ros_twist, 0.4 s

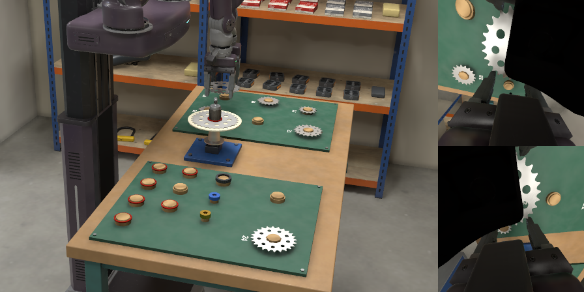R 250 103 96, 1 -1 -100, 100 9 1, 64. L 238 227 98, 0 2 -100, -99 -11 0, 64. Base. Camera 667 -1740 793, -20 88 -42, 97 24 4

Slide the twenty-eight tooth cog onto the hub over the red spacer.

right_twist: {linear: {x: 0.018, y: -0.136, z: 0.051}, angular: {x: -0.01, y: 0.00, z: -0.07}}
right_gripper: {position: 0.062}
left_twist: {linear: {x: 0.025, y: -0.135, z: 0.053}, angular: {x: -0.02, y: 0.01, z: -0.07}}
left_gripper: {position: 0.062}
cmd_vel: {linear: {x: 0.000, y: 0.000}, angular: {z: 0.000}}
